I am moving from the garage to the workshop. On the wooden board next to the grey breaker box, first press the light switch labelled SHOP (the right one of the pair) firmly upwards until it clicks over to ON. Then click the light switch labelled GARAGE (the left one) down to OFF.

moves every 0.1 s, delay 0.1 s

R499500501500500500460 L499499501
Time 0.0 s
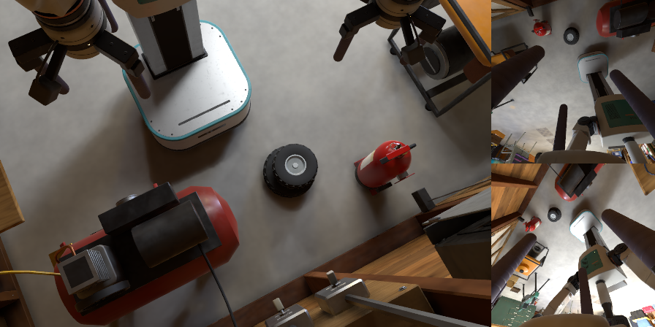C577 R453654322500600500412500453116e396642382 L557683350500600500412500453116e547654442

R502504497498498500460
R506510489494496500460
R511518480490494501460
R515523474487492501460
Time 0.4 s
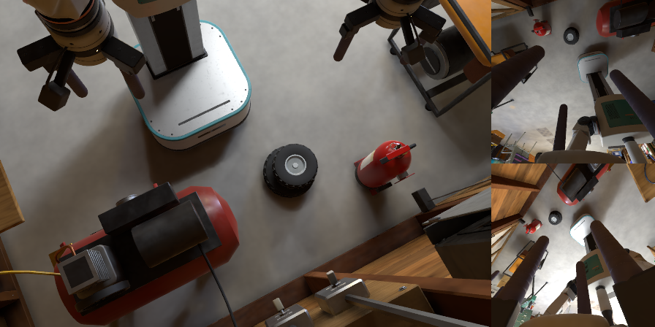C577 R455657318500600494414497450070e393644380 L557683350500600500412500453116e547654442

R519525471485490500460
R520525470484489500465
R521526470483489500500
R521526469483489500500
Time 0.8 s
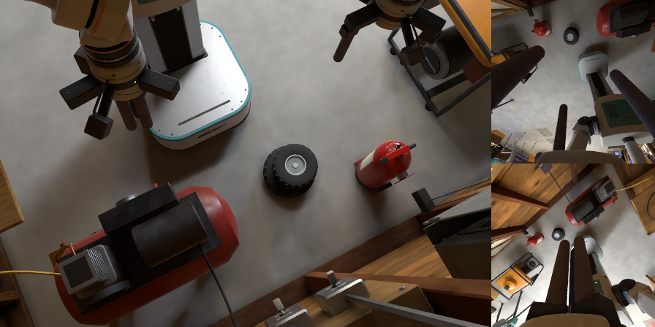C577 R464669305501596472422483440010e388648371 L557683350500600500412500453116e547654442

R521526468483489500500
R521527468484489501500
R521527469483489501500
R521526469483489500500
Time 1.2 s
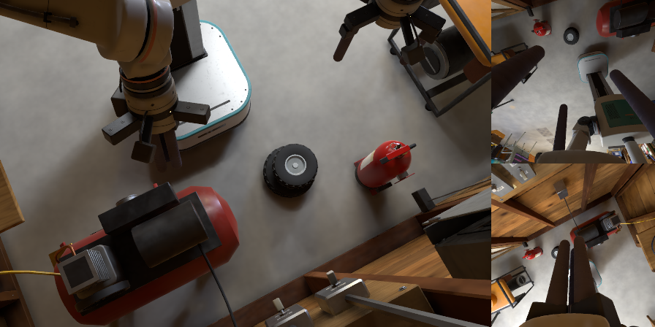C577 R474681291507587450433467434010e384653363 L557683350500600500412500453116e547654442

R519524472485490500500
R515519477487492501500
R512516481489493501500e498518479
R511515482490493501500e496531467
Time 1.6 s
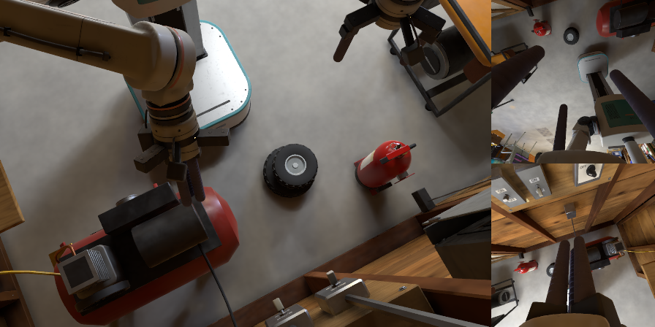C577 R483690279514575435442453434010e383658357 L557683350500600500412500453116e547654442

R513517480489493500500e496540461
R515519477488492500500e498542463
R517520475487491500500e500542467
R519521474485491501500e502544470
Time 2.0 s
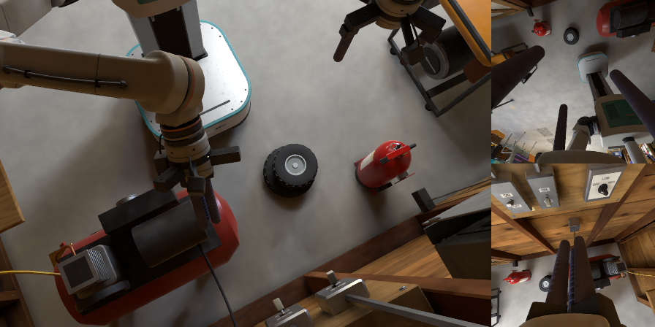C577 R489698270522563426450442436010e381673342 L557683350500600500412500453116e547654442

R520523474484490501500e503547472
R522524473484489501500e503549475
R522525472483489500500e504549478
R521524473484490500500e505547482
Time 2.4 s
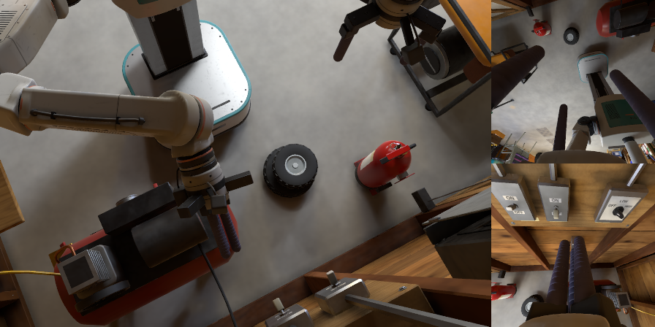C577 R499709258534546418460428444010e382692330 L557683350500600500412500453116e547654442

R519521476485491501500e507545485
R515517482488492501500e505540489
R510511489492494500500e504530493
R505504495
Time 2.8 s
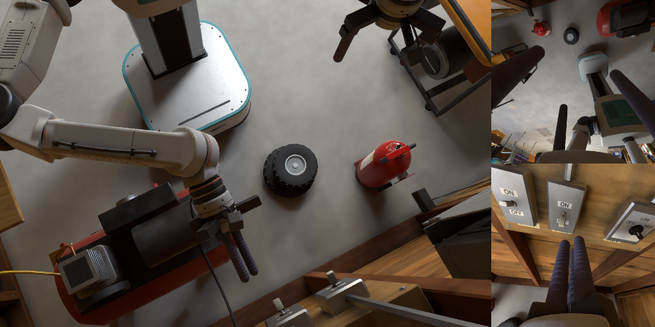C577 R507718248544530415467418454010e384711324 L557683350500600500412500453116e547654442

R501500500498499500500
hold
hold
hold
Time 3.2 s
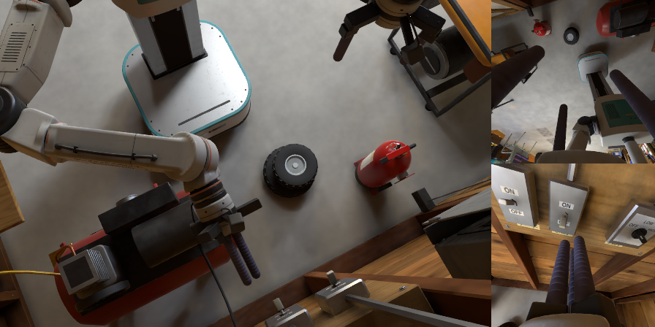C577 R508718247545528415467417455010e384714323 L557683350500600500412500453116e547654442

hold
hold
R500498502
hold
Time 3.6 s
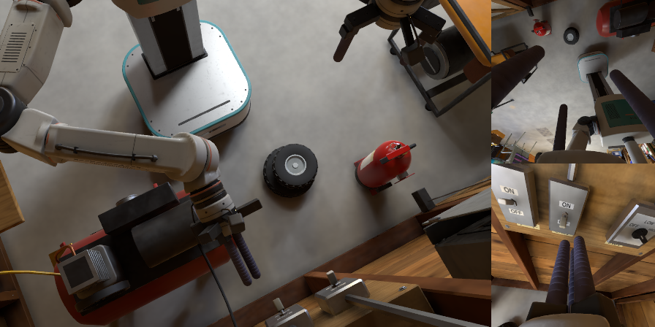C577 R508719247545528415467417455010e384714323 L557683350500600500412500453116e547654442

hold
hold
R504504498496500498500e508518496
R509510495493500496500e511538494
R511516492492500495500e514550494
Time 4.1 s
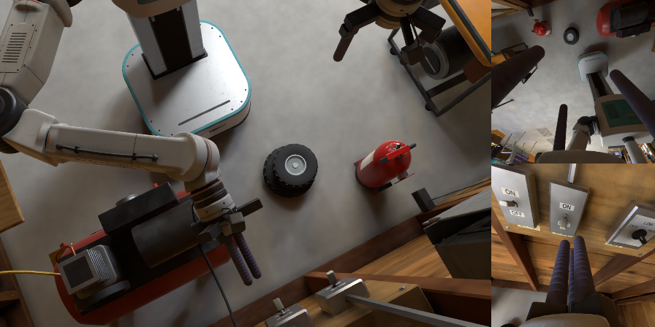C577 R508719247546525415466416457010e384717323 L557683350500600500412500453116e547654442

R511514490491501495500e515553498
R511514491490501495500e518554501
R511512489490500495500e522554504
R513509483490500495500e527550507
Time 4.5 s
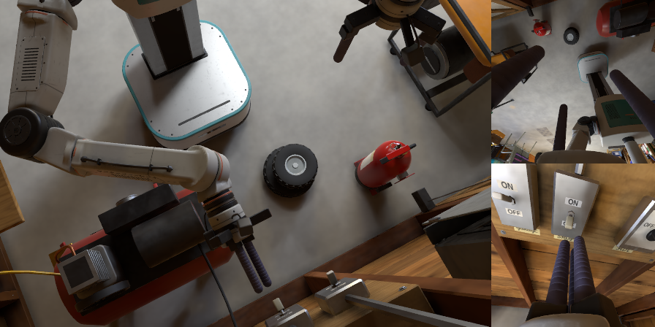C577 R514725242547512412460414468010e391738322 L557683350500600500412500453116e547654442

R513505481492500496500e529540508
R509498486e523523506
R504492493e516509503
R500486498e510502501
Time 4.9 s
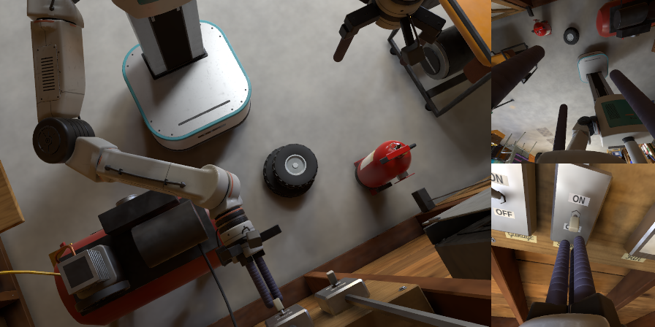C577 R519728235547501412456414476010e400754325 L557683350500600500412500453116e547654442

R499485500e508499500
R499482500
R499485500
R500493501
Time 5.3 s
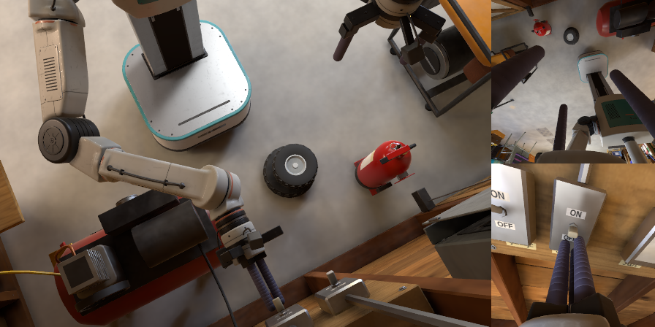C577 R519723235547500412456414476010e402754325 L557682350500600500412500453116e547653443

R500497505
R501498512
R506496521
R515490529
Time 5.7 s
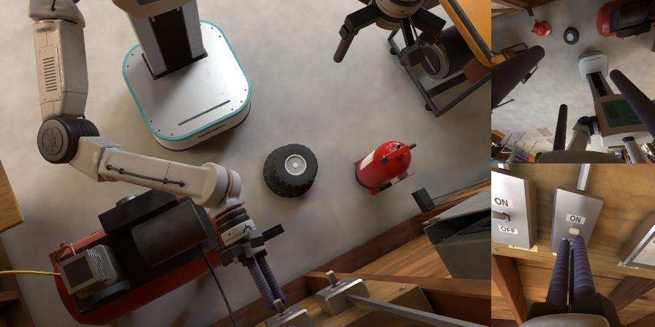C577 R520721236547500412456414476010e402753325 L557683350500600500412500453116e547654442

R525481533
R533473530
R535472525
R528477516
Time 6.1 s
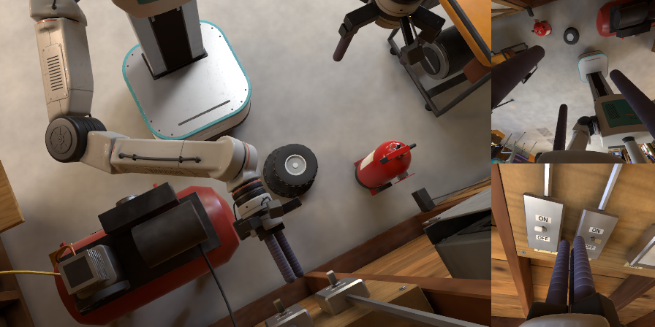C577 R530714249547500412456414476010e410750325 L557683350500600500412500453116e547653442

R518484509
R507492504
hold
R497499500
